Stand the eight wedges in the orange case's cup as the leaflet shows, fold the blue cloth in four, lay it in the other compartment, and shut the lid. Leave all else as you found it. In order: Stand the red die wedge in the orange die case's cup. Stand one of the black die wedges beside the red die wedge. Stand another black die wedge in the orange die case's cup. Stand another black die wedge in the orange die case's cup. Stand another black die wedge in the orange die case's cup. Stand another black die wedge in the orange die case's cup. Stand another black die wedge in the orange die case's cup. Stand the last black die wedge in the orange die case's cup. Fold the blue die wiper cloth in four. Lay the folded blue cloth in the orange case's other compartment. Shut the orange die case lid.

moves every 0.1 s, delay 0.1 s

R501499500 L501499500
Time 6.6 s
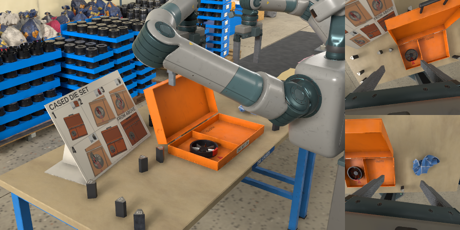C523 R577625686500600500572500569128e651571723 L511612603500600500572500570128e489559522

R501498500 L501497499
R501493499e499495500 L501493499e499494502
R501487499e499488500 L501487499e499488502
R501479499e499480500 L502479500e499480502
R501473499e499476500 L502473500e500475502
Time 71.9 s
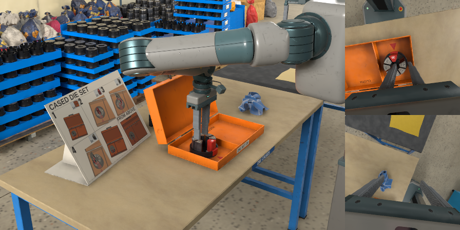C523 R646602741500600500590500457128e725553715 L524661603500600500440500420040e475567538

L478430531500503500500e501455511
L474435538499503500504
L470439543499503500500
L468443547500503500504
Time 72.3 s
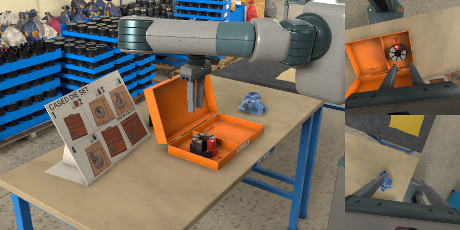C523 R646601741500600500590500457128e725553715 L517638614500600500438500422044e475553542

L466446550500504500500
L465449551e506474532
L463452553500503500500e508476538
L462455555501503500504e509479540
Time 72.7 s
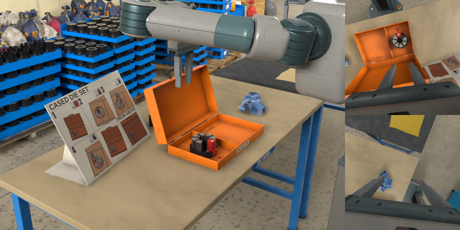C523 R646602741500600500590500457128e725553715 L506621630500600499435500424045e477545552

L460462557501504500500e510486544
L458472559501504501500e512491550
L457491560501503501500e513501554
L458511559501503501500
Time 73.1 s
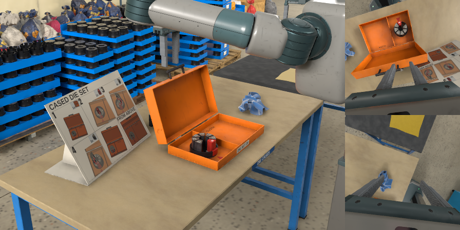C523 R646602741500600500590500457128e725553715 L493609649501600499432500427049e481541567

L464535551501503501500
L470554541501503501500
L477569529501503502500
L483576521501503502500
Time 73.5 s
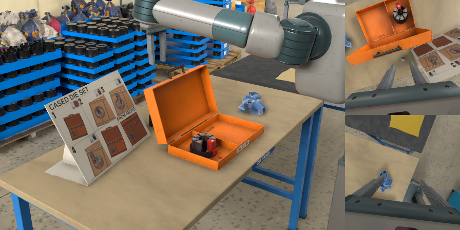C523 R646602741500600500590500457128e725553715 L481620666502600499429500429049e484550582

L488580513501503502500
L492582509
L495583505501502501500
L497581502
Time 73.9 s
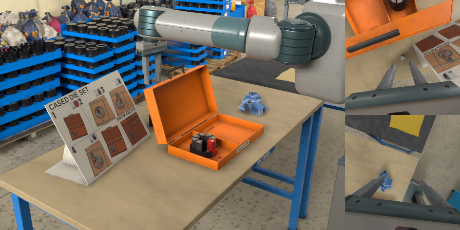C523 R646602741500600500590500457128e725553715 L477645671501600499427500432049e486565588

L499571500
L500556498
L501535498
hold
